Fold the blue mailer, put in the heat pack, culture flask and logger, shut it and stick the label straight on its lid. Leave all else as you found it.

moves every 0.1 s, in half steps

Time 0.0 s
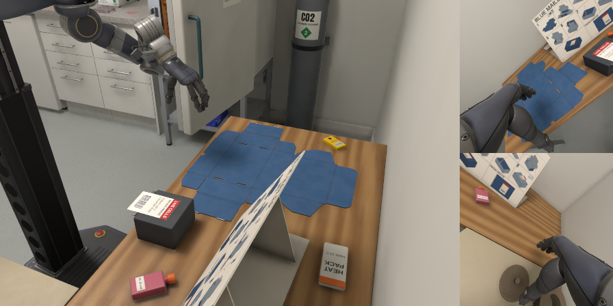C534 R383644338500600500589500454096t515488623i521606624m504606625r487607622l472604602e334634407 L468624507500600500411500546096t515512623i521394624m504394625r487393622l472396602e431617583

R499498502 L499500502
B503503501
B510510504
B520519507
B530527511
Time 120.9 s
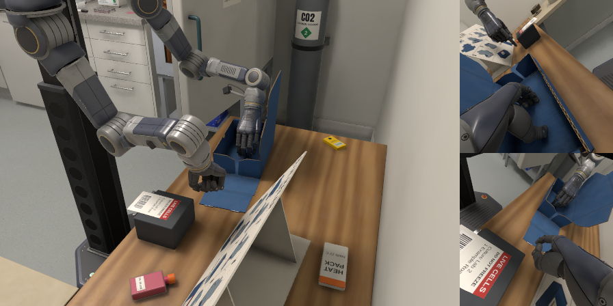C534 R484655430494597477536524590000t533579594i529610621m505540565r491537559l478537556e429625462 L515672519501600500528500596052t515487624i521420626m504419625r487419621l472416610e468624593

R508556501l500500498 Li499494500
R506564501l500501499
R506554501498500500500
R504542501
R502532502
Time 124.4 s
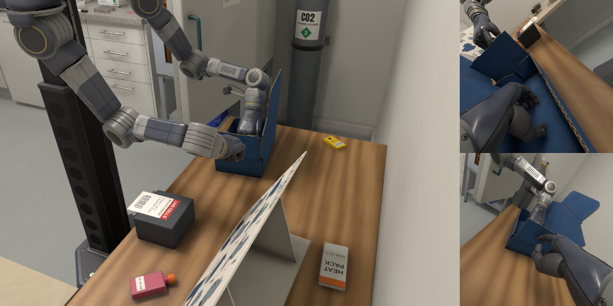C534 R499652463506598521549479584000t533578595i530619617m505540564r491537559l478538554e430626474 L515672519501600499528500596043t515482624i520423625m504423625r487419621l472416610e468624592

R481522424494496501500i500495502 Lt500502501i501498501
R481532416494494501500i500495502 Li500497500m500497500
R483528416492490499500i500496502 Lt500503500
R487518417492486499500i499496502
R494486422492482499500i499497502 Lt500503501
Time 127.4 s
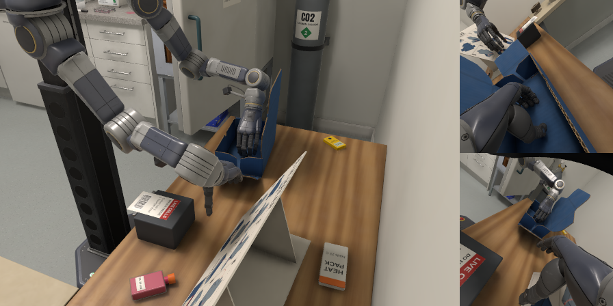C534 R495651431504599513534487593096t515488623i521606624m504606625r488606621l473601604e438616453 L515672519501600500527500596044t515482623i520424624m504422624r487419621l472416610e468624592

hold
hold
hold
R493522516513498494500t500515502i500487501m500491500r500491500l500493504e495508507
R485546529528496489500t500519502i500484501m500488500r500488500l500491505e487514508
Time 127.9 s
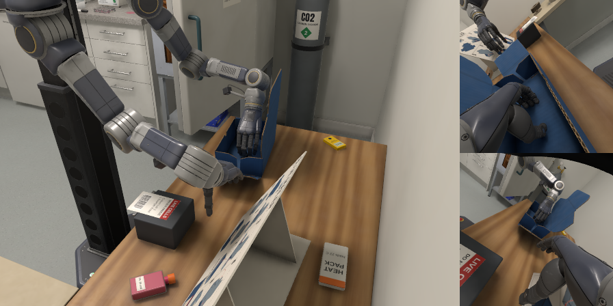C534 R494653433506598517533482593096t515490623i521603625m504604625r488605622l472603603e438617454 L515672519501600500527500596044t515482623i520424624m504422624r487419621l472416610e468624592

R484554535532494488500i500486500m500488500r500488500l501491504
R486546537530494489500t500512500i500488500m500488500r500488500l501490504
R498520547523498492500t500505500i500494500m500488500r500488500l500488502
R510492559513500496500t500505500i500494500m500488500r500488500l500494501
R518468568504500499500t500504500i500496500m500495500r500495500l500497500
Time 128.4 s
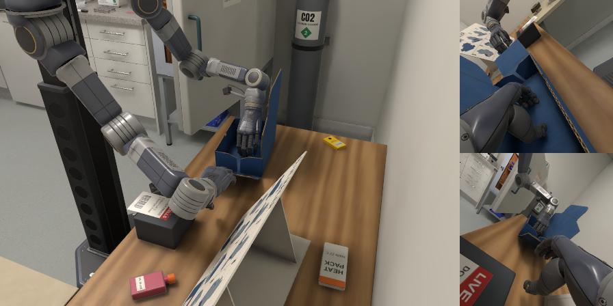C534 R493660446514591540528458586059t515510625i521584625m504584625r488585621l473584610e434621458 L515672518501600500527500596044t515483623i520424624m504422624r487419621l472416610e468624593

R521458573498500500500t500501500i500499500m500501500r500496500l500499500
R522458577496500501500t500510499i500494500m500499500l500498500
R524462579t501520497i500489499m500495499
R524472581t501526495i500485499m500492499
R525484583504500499500t499493500i500503500m500499500
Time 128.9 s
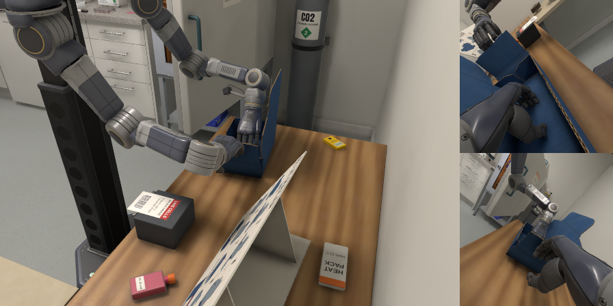C534 R499649467513591538528460587031t516529622i521572624m504578624r488581621l473583609e433624471 L515672519501600500527500596044t515483623i520424624m504422624r487419621l472416610e468624592

R524498581512500498500t499484502m500503501e493504540
R524512577515500495500m500505501
R520522570515500495500m500504501
R518528558513498496500
R520532543498498500500i500504501
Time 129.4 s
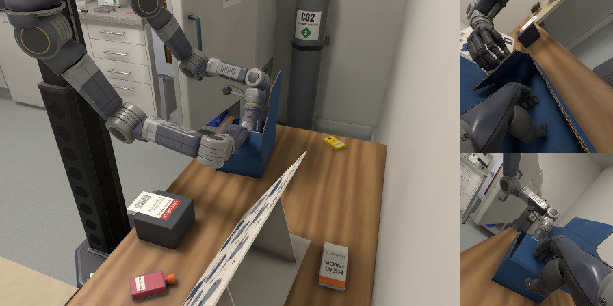C534 R505652487516585549526448581051t515513624i521578625m504580625r488581621l473583609e430625479 L515672519501600500528500596044t515483623i520424624m504422624r487419621l472416610e468624592

R522536531479498506500i500503501m500503501
R520534519469498510500i500501500
R516530511467498510500
R512530508465500510500i500499500
R509530506467500510500
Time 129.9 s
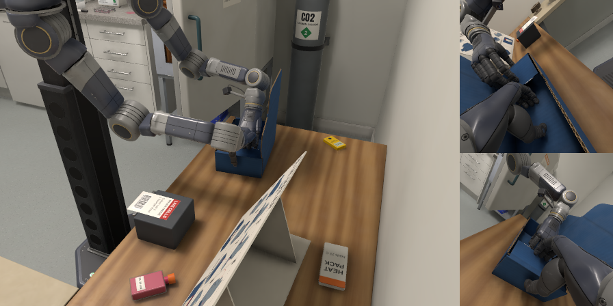C534 R509661491508596526527473592056t515511624i521581625m504583626r488581621l473583609e432624481 L515672519501600500527500596044t515482623i520424624m504422624r487419621l472416610e468624592

R505522503479500508500t500503500r500498500l500498500
Rt500508500i500496500m500498499r500496500l500495500
Rm500498499l500496500
Rt500507499i500495499m500497499r500497500l500497500
Rt500507500r500497500l500498500
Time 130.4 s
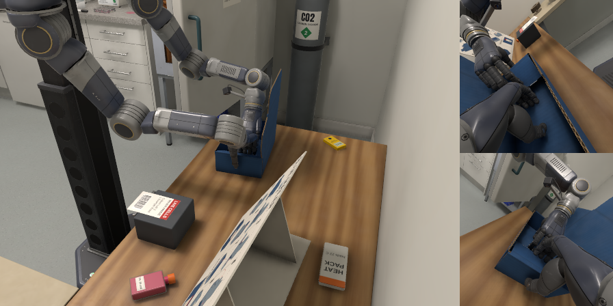C534 R509663491505598517528482594051t515514624i521580625m504581625r488577622l473579609e432624481 L515672519501600500527500596044t515482623i520424624m504422624r487419621l472416610e468624592

Rm500498500
Rt500505500i500498500
Rt501511499i500495500m500498500
Rt501513498i500494500
Rt501515498i500492500m500496500r500498500l500498500
R502502500498500500500t501516497i500492499m500496499r500497500
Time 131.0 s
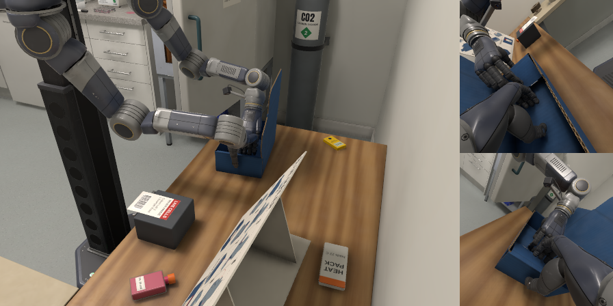C534 R509663491505598517528482594046t515516624i521576625m504578625r488575622l473577609e432624481 L515672519501600500527500596044t515482623i520424624m504422624r487419621l472416610e468624592

R502502500496500501500t501517497i500491499m500495499l500497500
R502504500496498501500t501518497i499491499m500496500r500497500l500497500
R500504502496498501500t501518497i499491499m500496500 Le486512490
Rt501519496i499491498m500496500r500497500l500497500 Le477520476
Rt501520495i500490498m500496499r500497500l500497500 Le470524467
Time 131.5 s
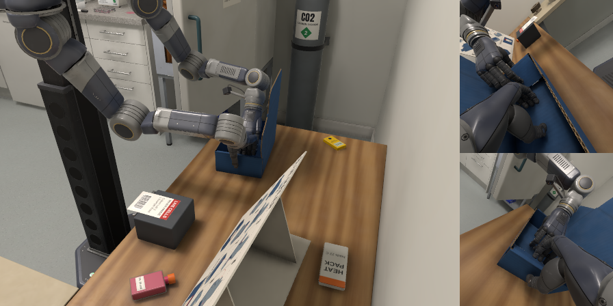C534 R509664490504599513528486595035t515522624i520571625m504572625r488571622l472573609e432624481 L515672519501600500528500596044t515483623i520424624m504422624r487419621l472416610e466626590

Rt501521495i500490498m500496499r500497500l500497500 Le469524463
R503500506t501522494i500491498m500496499 Le471522462
Rt501523494i500492498 Le473520464
Rt502524493 Le474516466
Rt502524493i500493498 Le476514466
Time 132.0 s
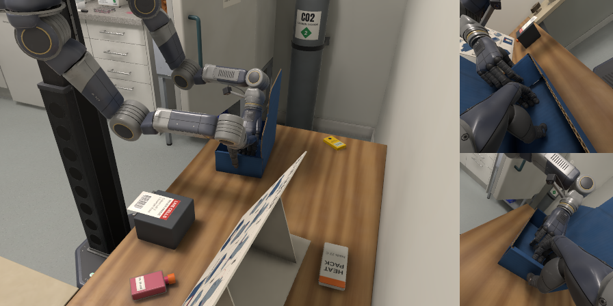C534 R509664490504599513528486595028t515524624i521566624m504568624r488568621l472570609e432624481 L515672518501600500528500596044t515483623i520424624m504422624r487419621l472416610e461630581

Rt502525493i500492498m500499500 Le478512467
Rt502526492 Le478510469
Ri500492498m500498500 Le480510469
Rt502527491 Le481508471
Rt502530489i499489497m500495499r500496500l500496500 Le483506473
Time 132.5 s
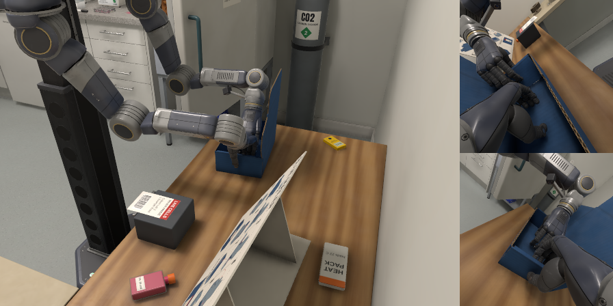C534 R509664489504599513528486595023t516526624i521564624m504566624r488568621l472570609e432624481 L515672518501600500528500596045t515483623i520424624m504422624r487419621l472416610e457632573

R504500511500498500500t502532488i499488497m500495499 L495514507e486504478
R504500509498498500500t503532488l500496500 L495476507e496502487
R503500506496498501500t503530488i500486496m500495499r500496500l500496500 L494436501496496501500
R496502499494498501500i500482494m500491498r500495498 L491412497494486499500t500501500i501498500
R493504495492496501500t503529487i499481493m500491497r500494498l500497500 L481422493492476499500m500499500
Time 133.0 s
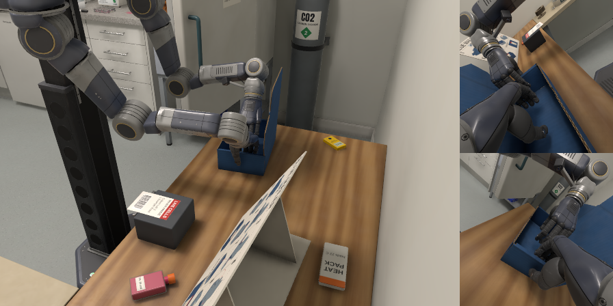C534 R510665490503599511527489596015t515534623i521563625m504564624r488564622l472564609e433624481 L514661519501600498523502597051t515487624i521421625m504420625r487419621l472416610e456633570

R495506493492496501500t504531486i499479493m500490497r500494498l500498500 L476448488488464500500
R495508493494498501500t504533485r500496499 L473470486484456501500
R497510492492500503500 L471484485482452501500
R494512491492498503500t504535483i499478491m501490496r501496499 L471490483482450501500
R494514491492498503500 L471492483482450501500
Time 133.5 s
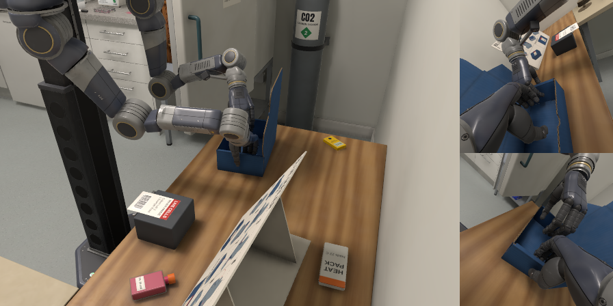C534 R509665489502600506524494597014t516534623i521563625m504563624r487562621l472562609e434623481 L507652515504599484482516597052t515487624i521420625m504420625r487419621l472416610e438636571

R494516489490498504500 L469492483482450501500
R494518489490498504500 L469490483482450501500
R494518489492500503500 L468490481484450499500
L468492481484450499500
L468492481482450501500
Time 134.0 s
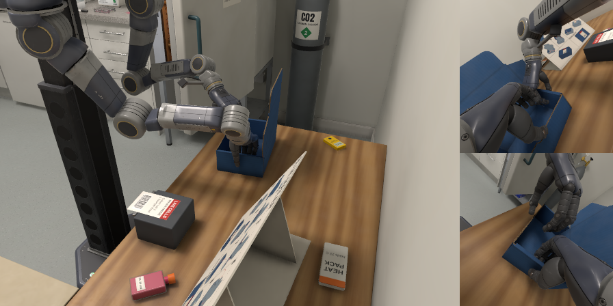C534 R509665489501600502522498597015t516533624i520563625m504563623r488561621l472562609e434623481 L499650510514595472439531573052t515487624i521420625m504419625r487419621l472416610e412633577

Rt503536482 L470492481482450501500
L468492481482450499500e420466498
L469492483482450499500e409456469
Rt504536481i500479492m500491497r500496499 L475490482486458500500e418454451
L487492486492478499500e455472465
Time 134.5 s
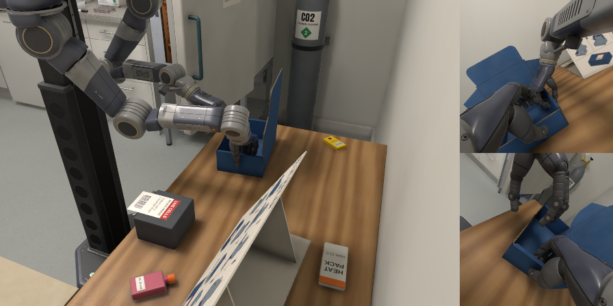C534 R509665489501600502522498597014t516533624i520563625m504563623r488561621l472562609e434623481 L491647505528590466414539533052t515487624i521420625m504419625r487419621l472416610e390623573

L497498494e488492490
hold
hold
hold
R495516493
R495514493
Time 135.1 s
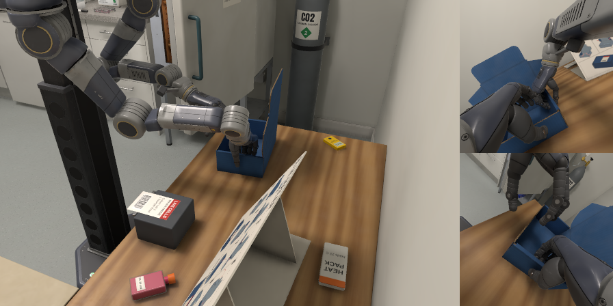C534 R509665488501600502522498597014t516533623i519563625m503563623r488561621l472562609e434623481 L491646505529589466414540530052t515487624i521420625m504419625r487419621l472416610e388622572

hold
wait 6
R495510493
R495508493
hold
hold
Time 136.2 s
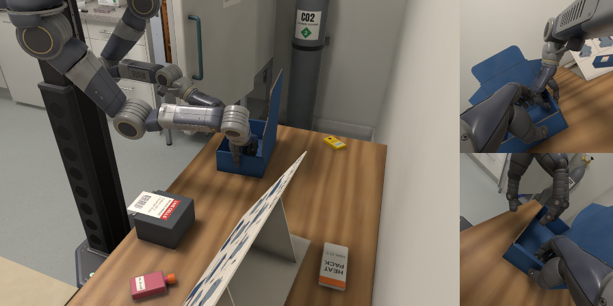C534 R509665488501600501522499597014t516533624i519563625m503563623r488561621l472562609e434623481 L491647504529589466413540530052t515487624i521420625m504419625r487419621l472416610e389622572

hold
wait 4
R495504495
R495502495
R497502496
hold
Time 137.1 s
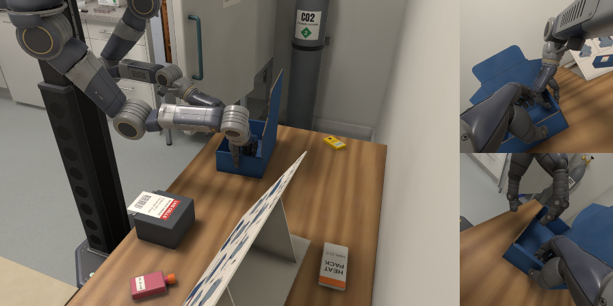C534 R509664487500600501523499597014t516533624i519563625m503562624r488561621l472562609e434623481 L491647504529589466413540530052t515487624i521420625m504419625r487419621l472416610e388622572

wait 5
Rt501520493i501489497m501496499r500498499
Rt500499500i500499500m500499500r500499500
Rt500499500i500501500m500502500r500502500l500502500
Rt500498500i499503500m499503500r500503500l500503500
Rt500498499i499504500m500505500r500505500l500505500
Rt500491500i500508500m500509501r500510500l500510500
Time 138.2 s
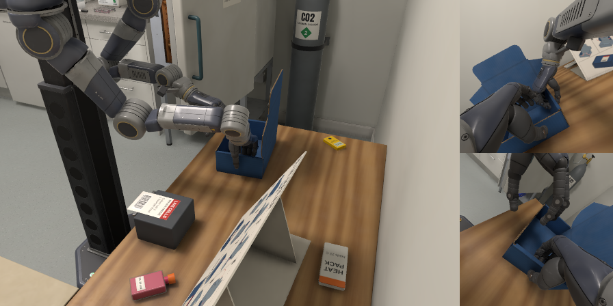C534 R509665487500600500523500597021t516529624i519566625m503565624r487564621l472565609e434623481 L491647504529589466413540530052t515487624i521420625m504419625r487419621l472416610e388622572

Rt499489500i501510500m501511501l501510500
Rt499492500i502509500m501509501l501508500
Rt499497500i502506500m501504501r500503500
Rt500501500i502503500
Ri502501500m500499500
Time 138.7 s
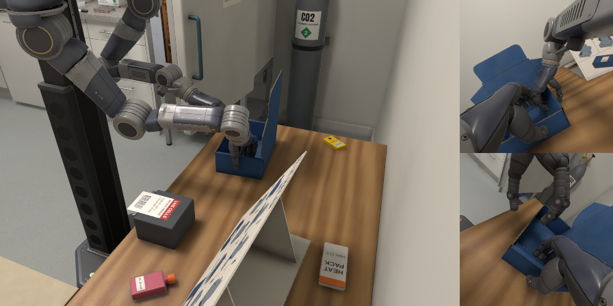C534 R509665487500600500523500597042t515520624i521578625m504576625r487573621l473575610e434623481 L491647504529589466413540530052t515487624i521420625m504419625r487419621l472416610e388622572

Ri500498500m500499500
R498506502i499495500
R499518504i499495500m500499500
R501526506500502500500i500495500
R501526508m500499500
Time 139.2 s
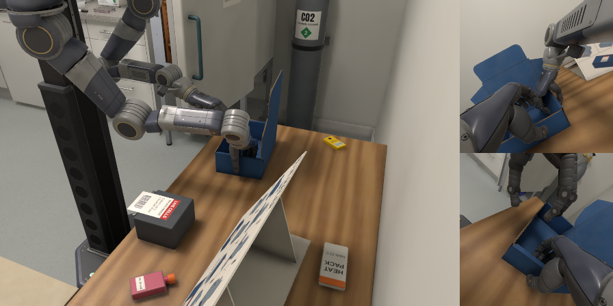C534 R509669488500600500524500597038t515521624i521573625m504575625r487573621l473575610e434623481 L491647504529589466413540530052t515487624i521420625m504419625r487419621l472416610e388622572

R501520506500502498500m500497500
Rt500506499i500498500m500499500r500497500l500497500
R498502502t501516497i499494499m500497499
Rt502522495i499491498m500496499
Rt501516496m500497499
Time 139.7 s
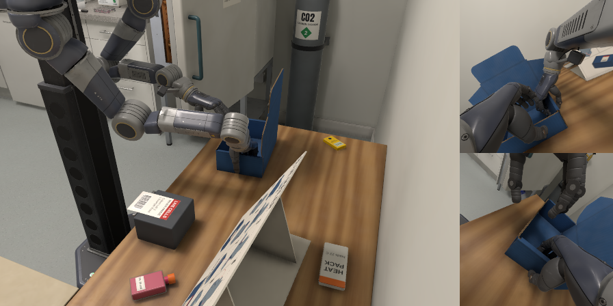C534 R509671489500600500524500597025t516531622i521571625m504571624r487570621l473572610e433624481 L491647504529589466413540530052t515487624i521420625m504419625r487419621l472416610e388622572

Rt500506499i500493499m500497500r500496500l500496500
Rt500501500i500495499m500499500
R496496499t500498501i500497500m500500501
Rt500498501i500498500r500501500
Rt500498500i500499500r500501500
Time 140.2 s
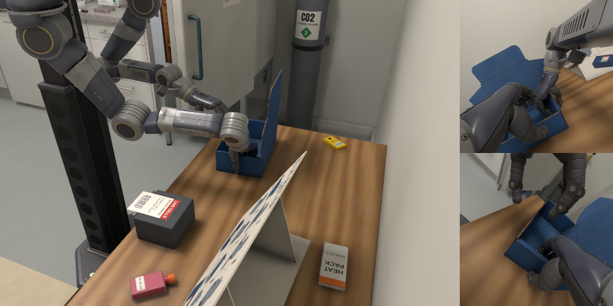C534 R509671489501600500524500597029t515527624i521570625m504571625r487568621l473569610e433624481 L491647504529589466413540530052t515487624i521420625m504419625r487419621l472416610e388622572

R498498500t499499500i500498500m500499500r500500501l500499500
Rr500500501
Ri500498500
Rt500506499i500496499m500499499r500498499
Rt502520495i500489498m500495499r500496499
Rt503533487i500482494m500491497r500494498
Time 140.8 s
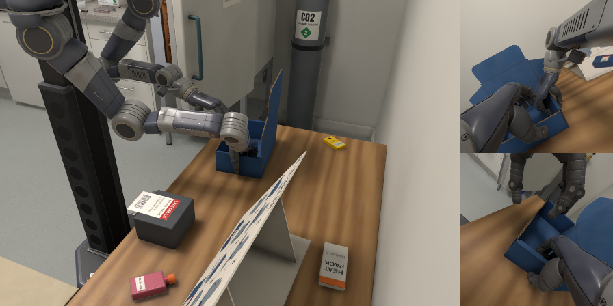C534 R509671489501600500524500597025t515528624i521569625m504569624r487567622l473568610e433624481 L491647504529589466413540530052t515487624i521420625m504419625r487419621l472416610e388622572

R498498500t504537484i499478493m500490497r500494498
Rt504535484i499478492r501494498
Ri499477492m500490497l500497500
R498498498t504528486i500478492m500490497r501495499l500496500
R497498496t503522489i500479492r500498500l500495500
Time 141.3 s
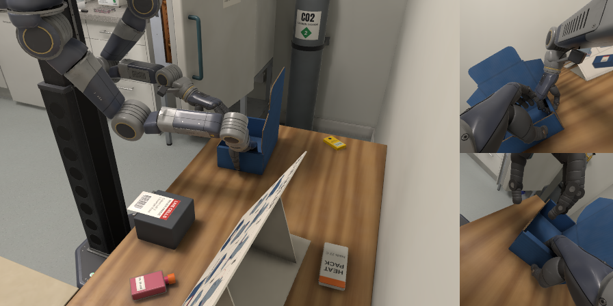C534 R509671489501600500524500597004t515543620i520562623m504562623r488561620l472565610e433624481 L491647504529589466413540530052t515487624i521420625m504419625r487419621l472416610e388622572

Ri500478492m501492498
R498500498t504524488r500498500l500497500
R498500498t504526487i498478491m501492497l500497500
R495500497
Rt502528486m500491497r500498499l500498500
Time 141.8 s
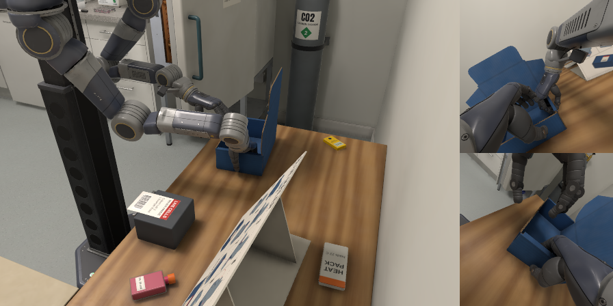C534 R508671488501600500524500597003t517541621i524560624m505560623r488560620l472560610e432624480 L491647504529589466413540530052t515487624i521420625m504419625r487419621l472416610e388622572

hold
R498496500
hold
R498494498
R498494498
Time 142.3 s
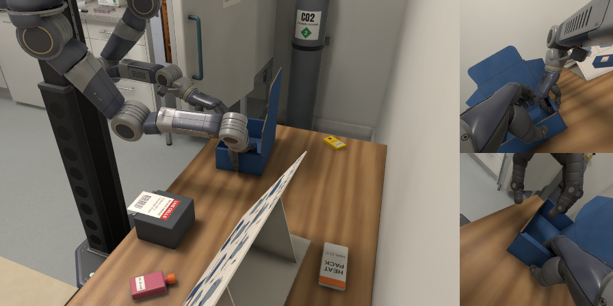C534 R508670487501600500524500597003t516541622i523560624m505560624r488560620l472560610e432624480 L491647504529589466413540530052t515487624i521420625m504419625r487419621l472416610e388622572

R498494498i496478490m500490495r500497499
hold
hold
Rt501530484i492481491l501496499
hold
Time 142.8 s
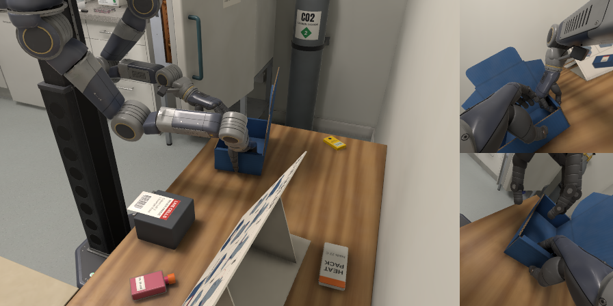C534 R508670487500600500524500597003t517539623i529556624m505559624r488560620l473560610e432624480 L491647504529589466413540530052t515487624i521420625m504419625r487419621l472416610e388622572

hold
Rt501526487i490483492m500493496l502497499 Le505504503
R498498500500500500500t499519492i490486494m500495497r500499500l502498499 Le513508516
Rt499512496i493489496m500496498 Le521512527
Rt502507498i500493498m500498499r500501501l499500500 Le523514528
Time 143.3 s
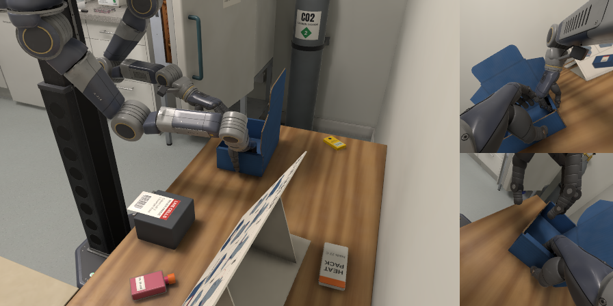C534 R508670487500600500524500597004t514539623i520559625m505558623r488559620l475558609e433624480 L491647504529589466414540530052t515487624i521420625m504419625r487419621l472416610e391623575

Rt503505498i501495498m500499499l498501500 L498500500e525514528
Rt502504499i500496499r500501501 L491504483500496500500e527516517
Rt501503499 L480512445500490500500e522514486
R498502500i500494498m500499500 L475520429500486500500e514510463
R498506498t501503499i500495498 L482530444500490500500e506504466
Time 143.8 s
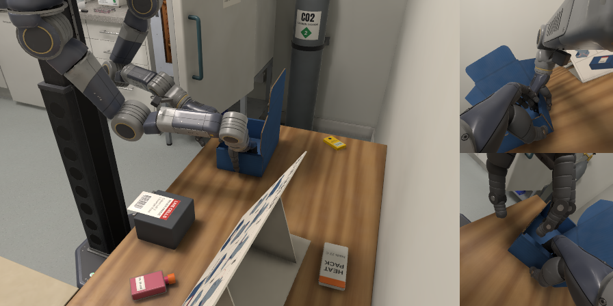C534 R508670487500600500524500597006t515538623i520559625m505559623r488560621l473559609e433624480 L488650493532589468411540524052t515487624i521420625m504419625r487419621l472416610e396627575

R498506498m500500501 L488534468500496500500e501502482
Ri500496499 L494528489e499500492
R498500502 L496522501e496498499
Rt502503499i500497499m499501500 L496520503e498498500
L498520502
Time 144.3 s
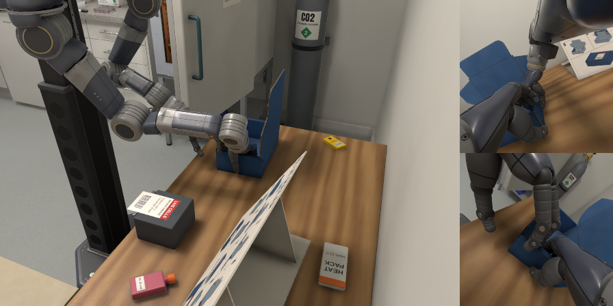C534 R508671487500600500524500597007t515537623i521559625m504559624r488560621l473559609e432624480 L487657491533589468412541523053t515487624i521420625m505419624r487419621l472416610e395626573

L498526502m499500501
Rm500500501 L499530504i500500501m499501502
L501536506m499502503
L503538506
Rt501503500 Lm498504504
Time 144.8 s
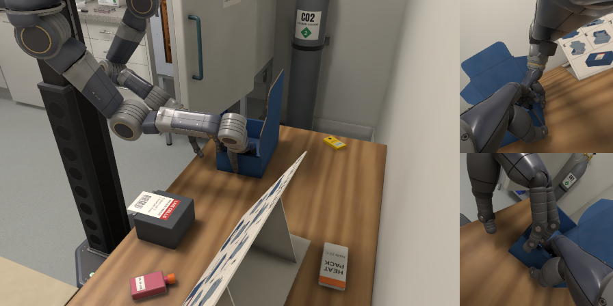C534 R508671487501600500524500597007t516537623i521559625m504560625r488560621l473559609e433624480 L487658491536587467413544523054t515487624i521420626m505416623r487419621l472416610e394625573

L503536504m498505505
hold
Ri500496499 Lm497506505
Rt500504499m500499500
Lm497507504
Rt500502500i500498500 L505520505t500508500i500491499m497498504r500492500l501495500
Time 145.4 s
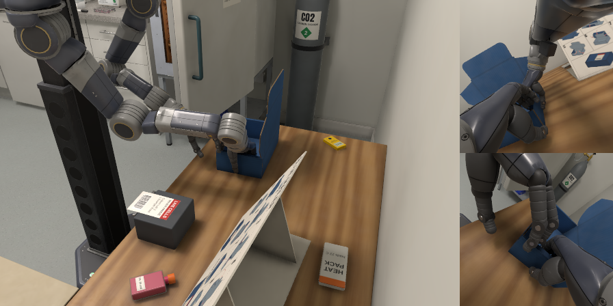C534 R508671487501600500524500597007t515538624i521559625m504559625r488560621l473559609e433624480 L487657491537587467414545523054t515487624i521420626m505417625r487419621l472416610e393625573

Rt501500500i500499500m500501500 L508482509504498513500t500516500i500483500m496486504r500484500l501489498
Rt500498500i500501500m500502500r500502500l500502500 L519458525509504515500t500520500i500480500m496480503r500480500l500486495
Rt500497500i500503500m500504500r500503500l500503500 L529450548513518514500m499481499l500490496
Rt500496500i500504500m500505500r500505500l500504500 L535460569517528515500m502492497l499493497
Rt500491500i500508500m500507500r500507500l500509500 L538466577519532515500m502498497l499493497
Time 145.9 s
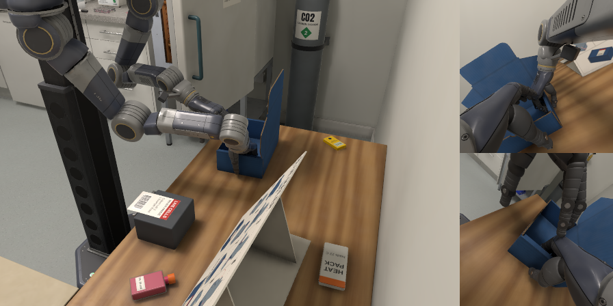C534 R508671487500600500524500597013t516535624i521562625m504563625r488563621l473561609e433624480 L493649502524593473413532536096t515508624i521398626m502397628r487398622l473402606e403630578

R498484502t500483500i500515500m500514500r500511500l500513501 L536472579521536515500m502501498
R498446500t499477500i500522500m500517500r500517501l498522501e510492510 L535478581521538513500
R497412496500502500500t499473500i500526500m500521501r500523501l499525499 L529484586520542509500
R490400492500510500500t500472500i500527499m500527500r500520501l499523495 L522488590517546507500
R480410479500520500500t500478499m500525500r500522499l501517494 L514490591517548505500
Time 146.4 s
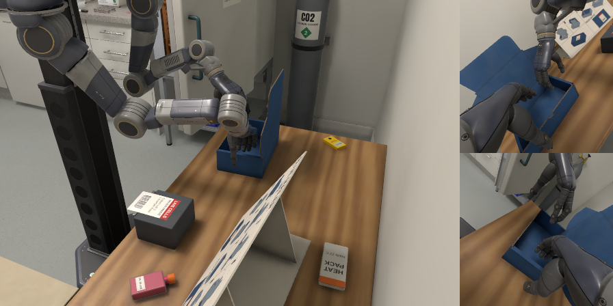C534 R508654486501600500528500596074t515503625i521594626m504589626r488589623l471592608e434623482 L501643526506599486431514571095t515509624i521398626m504398626r487398622l472399604e419635573

R467432461500536502500t500485498r500515499l501512494 L510494592517548503500
R456454447500550502500i500505499r500511499 L510498592514550502500
R453468441500556500500r500506499l500503498 L510498594515550503500
R453474441500556500500 L508498582515544503500
R455476441500556502500r500502500 L504498546509524503500
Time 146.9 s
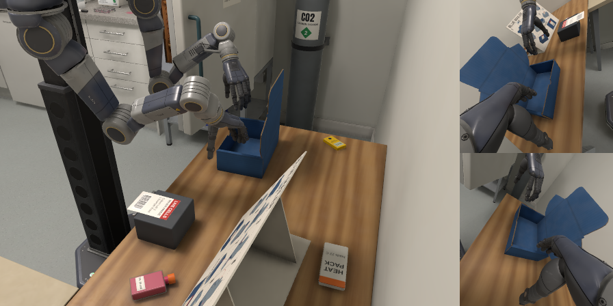C534 R497641472501600500567500574096t515488623i521606624m504606625r488606621l473601604e424628482 L505642551501600498469502595095t515509624i521398626m504398626r487398622l472399604e439636572

R455476443500556502500e468516504 L498500513504508501500
R456478445500556500500e468514506
R458482446500556500500
R461484450500556500500
R463486454500554500500
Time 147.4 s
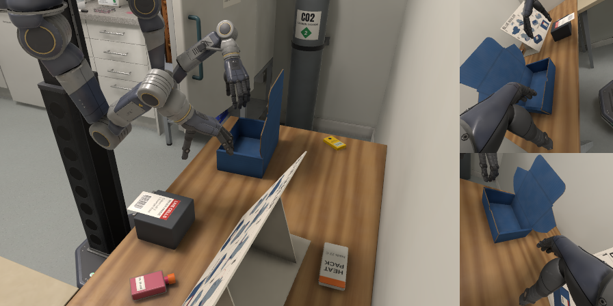C534 R485635457501600500596499528096t515488623i521606624m504606625r488607622l473602604e415632482 L505642553500600500473500596095t515509624i521398626m504398626r487398622l472399604e441636572

R464488456500554500500
R464490458500556502500
R466490457500556500500
R468492457500556500500
R468492459498556500500
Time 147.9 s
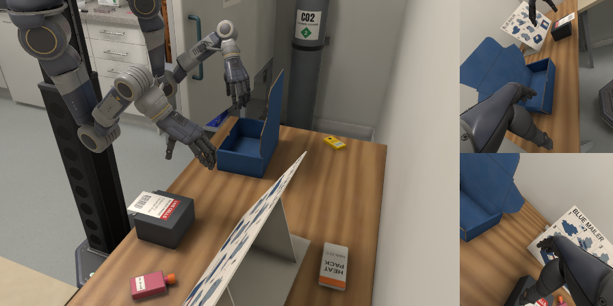C534 R476633445501600500597499474096t515488623i521606624m504606625r488607622l473602604e406635482 L505642553500600500473500596095t515509624i521398626m504398626r487398622l472399604e441636572

R466492459498556500500
R466492459500556500500
R471492464500548500500
R484494480500526500500
R495498495500508500500
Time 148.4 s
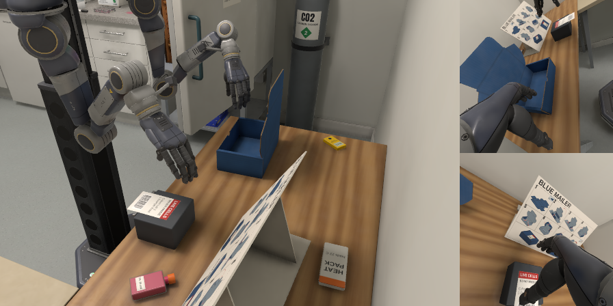C534 R469631435501600500576499435096t515488623i521606624m504606625r488607622l473602603e405635482 L505642553500600500473500596095t515509624i521398626m504398626r487398622l472399604e441636572

hold
hold
hold
hold
R496502501 L496500501
hold
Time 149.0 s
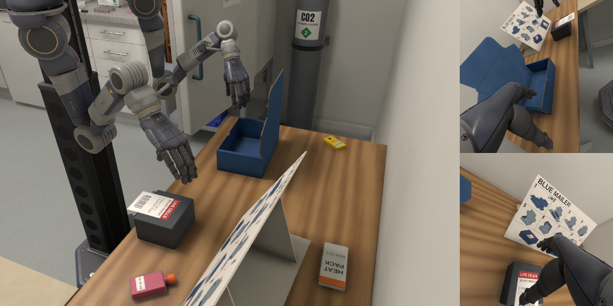C534 R469631435501600500576499435096t515488623i521606624m504606625r488607622l473602603e404635482 L504642553500600500473500596095t515509624i521398626m504398626r487398622l472399604e441636572

hold
L498498500
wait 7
B506501505
B517504516
R504500499500500502500 B530509529
